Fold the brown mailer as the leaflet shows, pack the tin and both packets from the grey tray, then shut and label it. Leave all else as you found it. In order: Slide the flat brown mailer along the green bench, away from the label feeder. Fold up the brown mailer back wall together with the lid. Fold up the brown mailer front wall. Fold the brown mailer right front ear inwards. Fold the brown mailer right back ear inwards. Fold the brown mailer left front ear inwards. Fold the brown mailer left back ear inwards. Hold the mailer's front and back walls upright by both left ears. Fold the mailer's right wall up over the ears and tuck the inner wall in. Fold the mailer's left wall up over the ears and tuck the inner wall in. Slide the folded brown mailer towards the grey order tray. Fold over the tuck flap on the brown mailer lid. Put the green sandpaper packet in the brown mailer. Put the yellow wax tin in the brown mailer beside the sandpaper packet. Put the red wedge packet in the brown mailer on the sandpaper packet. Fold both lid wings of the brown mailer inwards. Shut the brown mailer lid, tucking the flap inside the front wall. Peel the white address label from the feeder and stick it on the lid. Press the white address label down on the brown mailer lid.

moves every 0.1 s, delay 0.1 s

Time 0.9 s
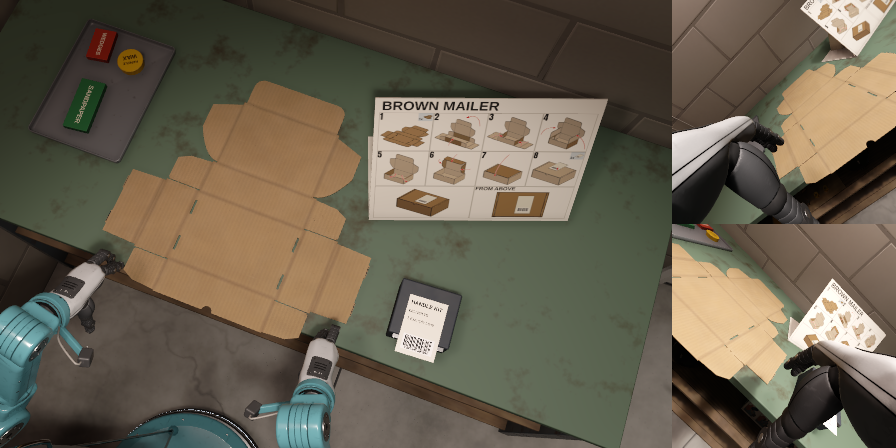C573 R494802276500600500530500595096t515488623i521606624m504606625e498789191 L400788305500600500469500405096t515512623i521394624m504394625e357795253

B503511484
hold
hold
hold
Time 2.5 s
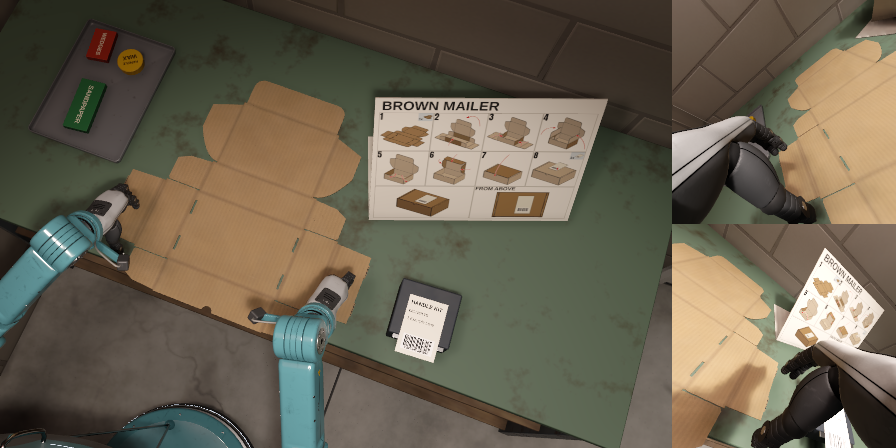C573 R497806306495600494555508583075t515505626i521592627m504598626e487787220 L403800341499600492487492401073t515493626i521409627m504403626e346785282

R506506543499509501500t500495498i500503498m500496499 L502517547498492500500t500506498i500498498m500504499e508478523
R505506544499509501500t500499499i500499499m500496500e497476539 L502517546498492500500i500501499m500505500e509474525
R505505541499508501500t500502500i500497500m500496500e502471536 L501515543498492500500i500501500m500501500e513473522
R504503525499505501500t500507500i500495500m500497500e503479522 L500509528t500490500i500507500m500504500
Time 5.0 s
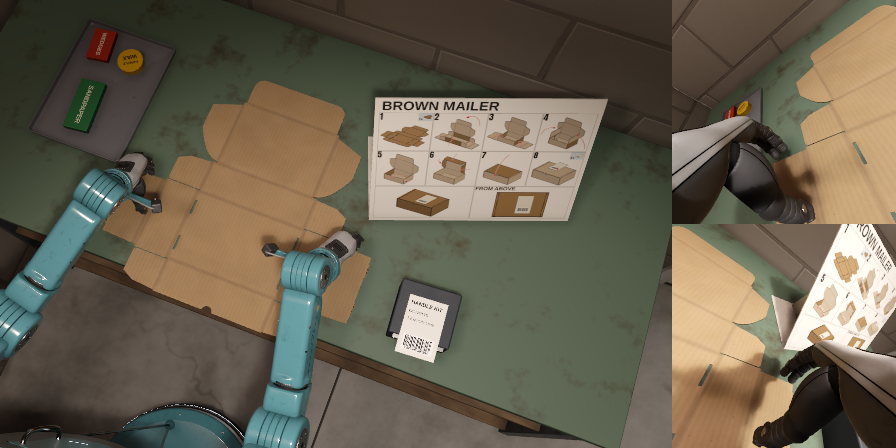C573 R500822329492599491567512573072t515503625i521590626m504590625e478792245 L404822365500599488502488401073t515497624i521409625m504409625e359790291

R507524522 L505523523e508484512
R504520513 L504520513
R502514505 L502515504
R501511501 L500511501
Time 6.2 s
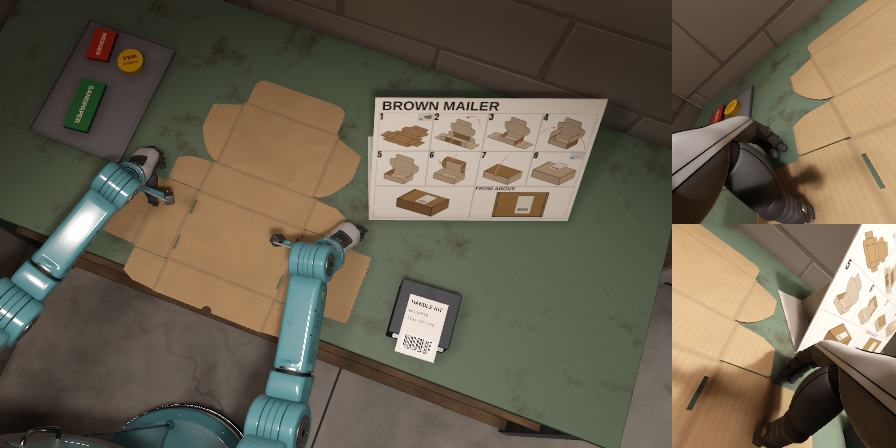C573 R502834337492599492567511573072t515503625i521590626m504590625e479786250 L406834373500599489502489401072t515497624i521409625m504410625e362784296

hold
R495503502i500502500 L505503498
R490502503499501500500m500502501 L510502496m500499501
R486501499 L506501492
R484501492 L496501488m500499501
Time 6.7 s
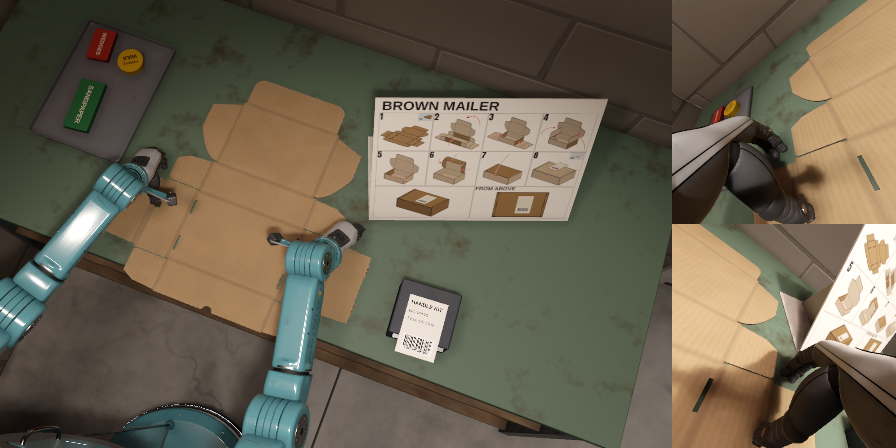C573 R500834337492599492568511573073t515503625i521591626m504591625e477787251 L408834373500599489502489401073t515497624i521409625m504409625e363784295

R479502484499501501500i500499500e500515485 L484502485
R474502479m500499500e506516480 L476502483499501500500e470519491
R469502478499501501500m500498500e508513480 L470502482m500501500e460516494
R465502479e507510483 L466502482498501500500e458513493
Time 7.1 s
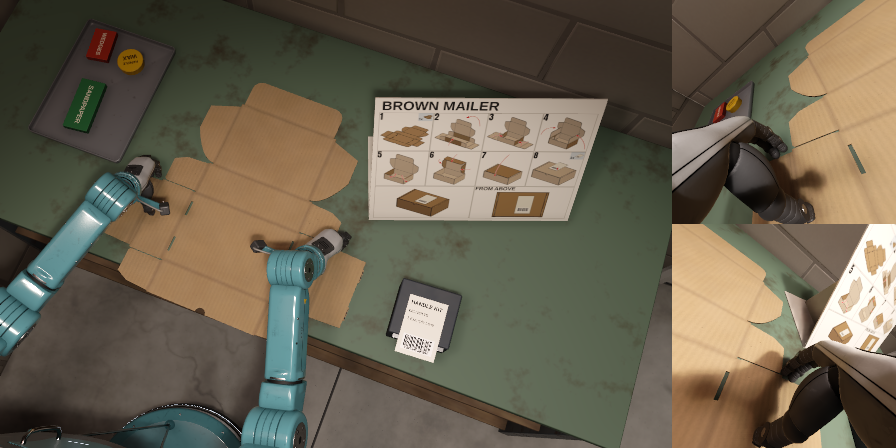C573 R492834332493599492569511572074t515503625i521592625m504593626e477792245 L403834367500599489501489401073t515497624i521409625m504408626e356790292

R464502481499501501500i501499500m500497500e506507487 L465502484498501500500e462511491
R465502482e503506490 L466502485499501500500m500501500
R472502482i501499500e503505491 L473502484
R480502482m500497500e506504491 L481502483
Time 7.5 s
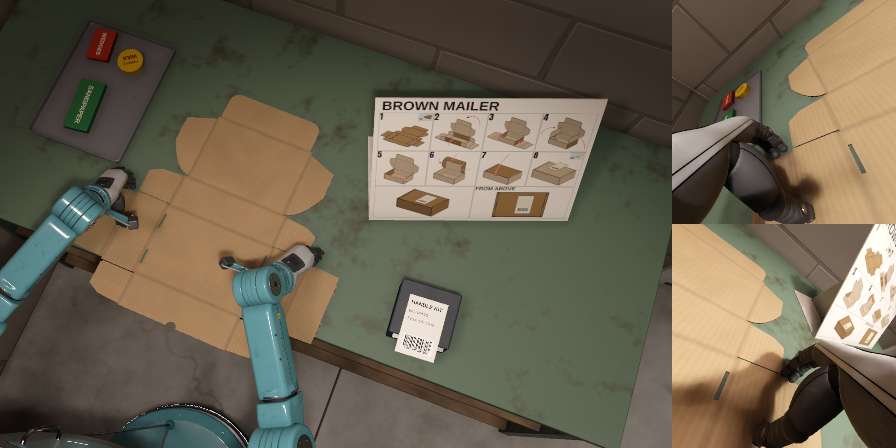C573 R478834324493599492570511571074t515503625i521591625m504592626e480796239 L389834361500599489500489401073t515497624i521409625m504409625e340795288

R489502488e506502494 L490501488m499501500
Lm499502500
Rm500497500
hold
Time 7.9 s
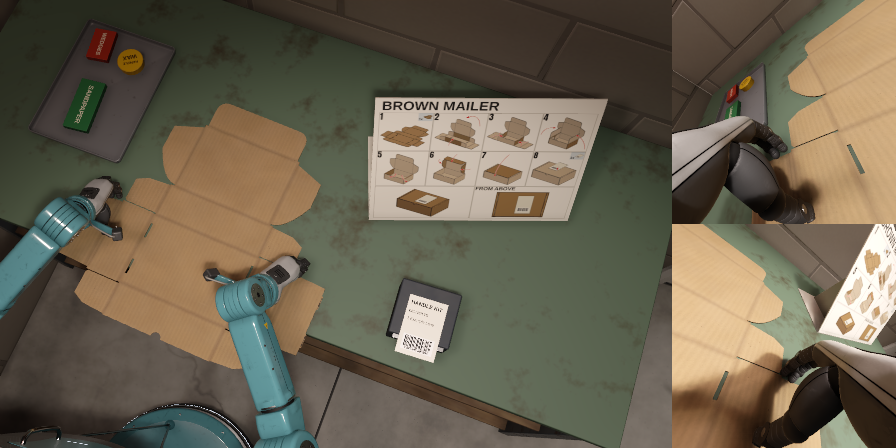C573 R473834319492599492570511571073t515503625i521590625m504591625e482797237 L384834356500599489499489401073t515497624i521409625m504409625e334798285

Rm500498499
R503495500 L500495499
R508483501 L500483497
R511478504500501501500 L502478493500503500500
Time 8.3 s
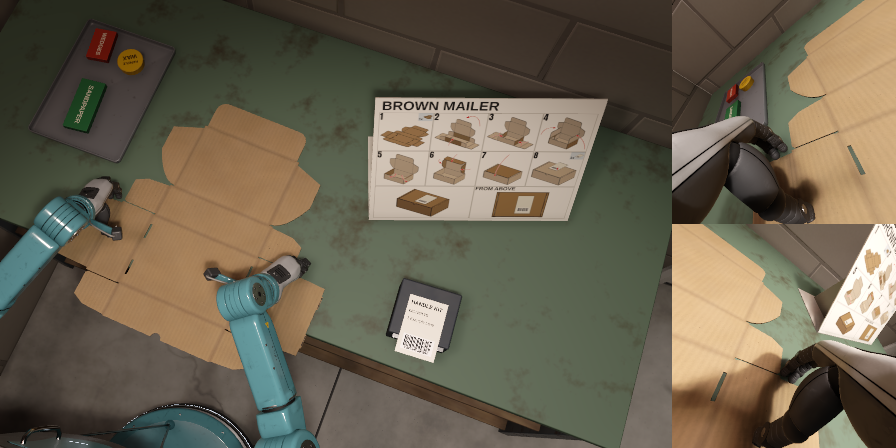C573 R474833319492599492570512571072t515503625i522590625m504589625e482797237 L384833355500599488500488401072t515497624i521409625m504410625e334798285

R510484506501502502500m500501501 L506487487501508500500m501499500
R507492507503503503500 L510497479503516501500
R506496508505504504500 L515500471505524501500
R506497508506506505500 L518500466506530500500
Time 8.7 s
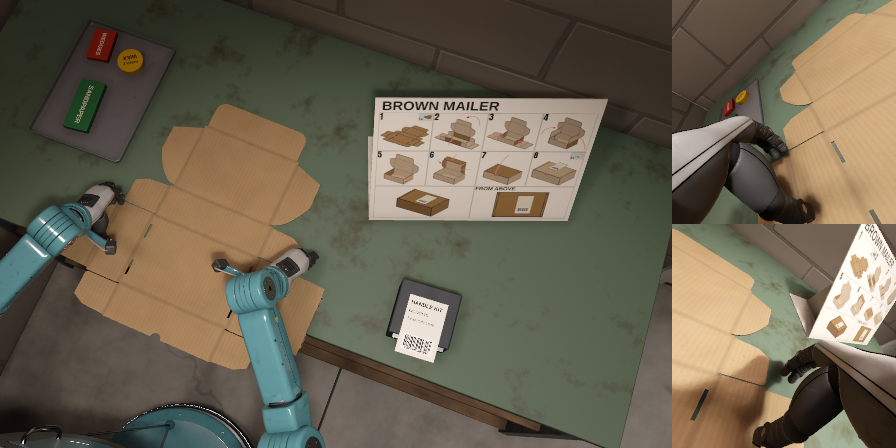C573 R477827322488599495571512569072t515503625i522590625m504590625e484794239 L387828349497600491483491402073t515497624i521409625m504409625e332798284

R505498508506507506500 L519500465506533500500
R505498508506507507500 L519501466506534501500
R504499507507507507500 L519501467506535501500
R504499507507507507500 L519500468506535500500
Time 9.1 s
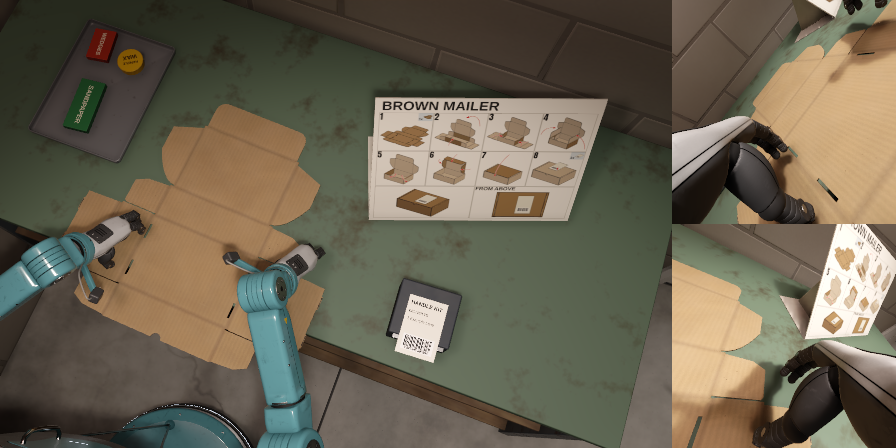C573 R479825326479598505577513563072t515503625i522590625m504590625e484795238 L395828335495600503439499421073t515497624i521409625m504409625e323800279

R503499507507507507500 L518500469506534500500
R503499508508507507500 L518500469506534500500
R503500508508508507500 L517500469506535500500
R504499508508509508500 L517500469507535500500
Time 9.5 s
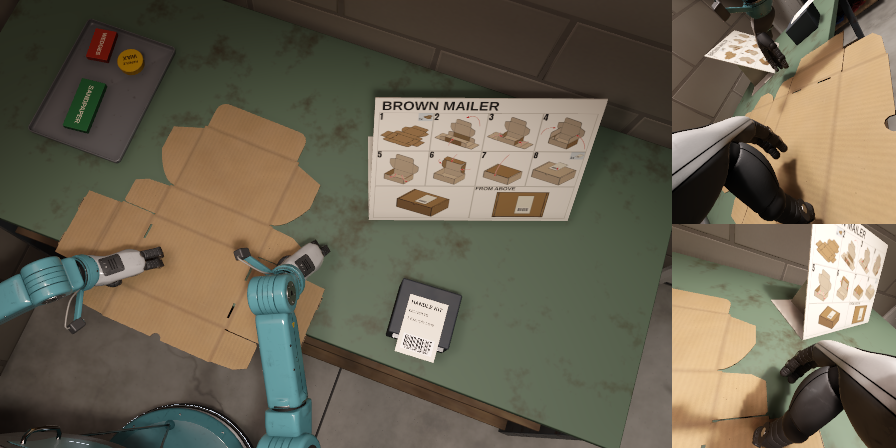C573 R480825329470594518581515556072t515503625i522590625m504590625e482797237 L403828322499599514408504460073t515497624i521409625m504409625e317797279

R504500509509510508500e500502495 L518500469507534500500
R504500510510511509500e505501494 L519500468506534501500
R504501511511512511500e502502495 L518500468506533501500
R503501512511513512500e499503496 L516501472505529500500
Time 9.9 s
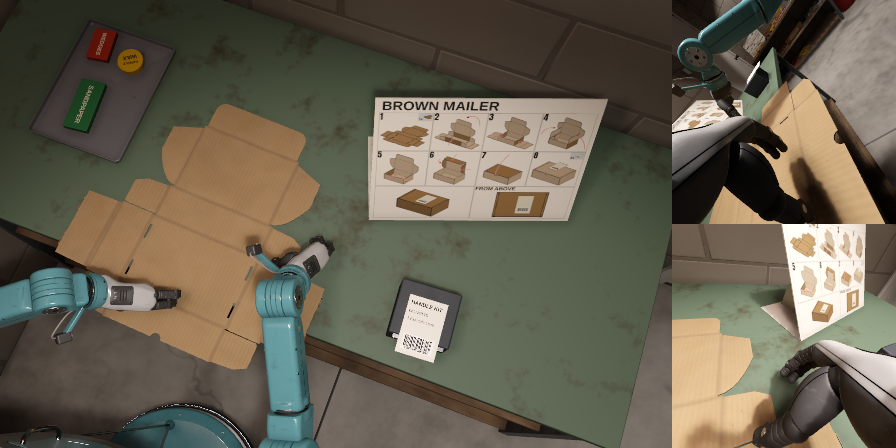C573 R482824334463586535587519546072t515503625i522590625m504590625e482797235 L411828309507597523401505510073t515497624i521409625m504409625e316794283

R503500513512514512500e499502497 L513500478504522500500
R503500513511514511500e499502498 L508506485502514500500
R503501512510514511500e499501500 L504515493501507500500
R501501513508513511500e500499503 L501523499
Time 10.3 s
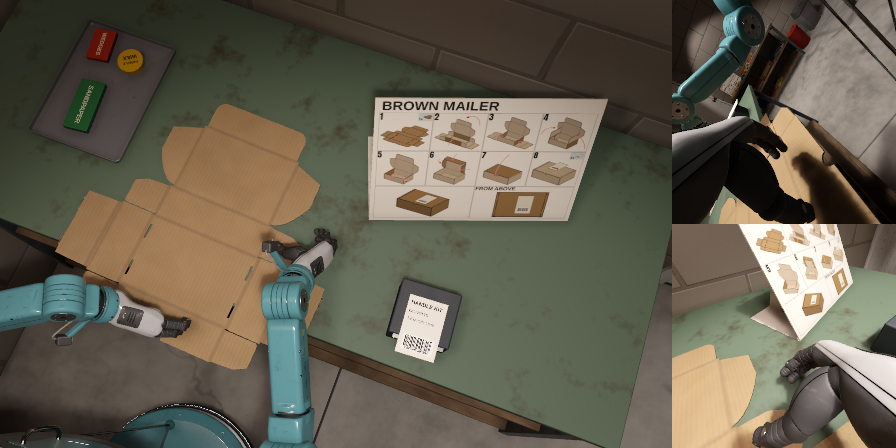C573 R483824340458572556591528531072t515503625i522590625m504590625e482798234 L416829300514596525407504538073t515497624i521409625m504409625e319793286

R500500513506512512500e500496506 L500526501
R499499514503511517500e504492510 L500522501
R497500514500510523500e506488513 L500515501
R495501514499508528500e507486515 L501508501
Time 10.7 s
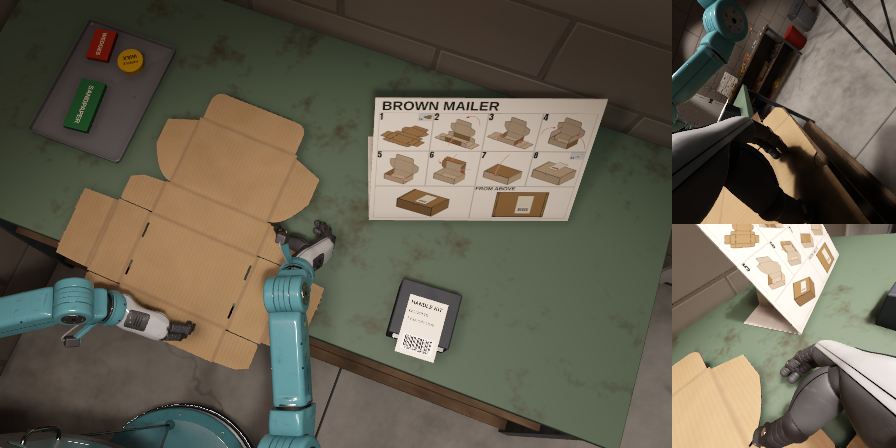C573 R482824347455558568587546518072t515503625i522590625m504590625e483797236 L416839301514596525408504538073t515497624i521409625m504409625e319795283

R493501515498505531500e505486515
R490501516499501531500e500488516
R484501518502497530500e493489517
R477499517507494527500e489492515 L500498501
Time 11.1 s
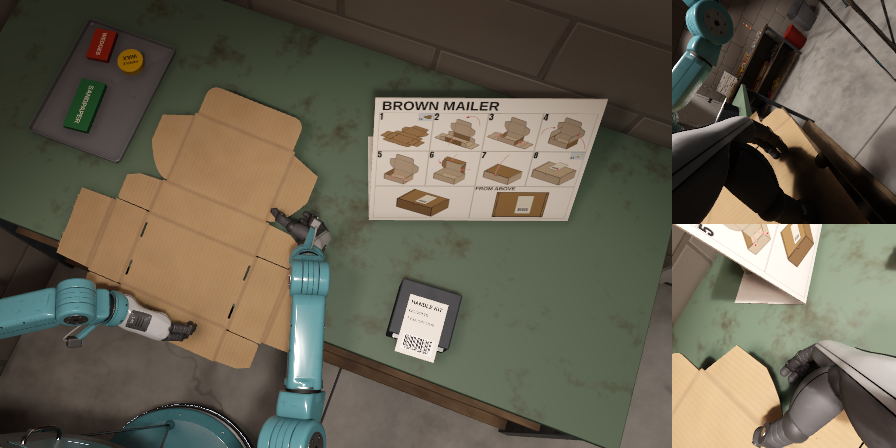C573 R478823353438535570559580513072t515503625i522590625m504590625e484791243 L416840301514596525408503538073t515497624i521409625m504409625e320796283

R471497514511493525500 L499495500
R475497509511493520500 L499487500
R485497505508495512500 L499478499
R494498502505497506500i499501500 L501477504501500500500t500503500i500497500m500497500
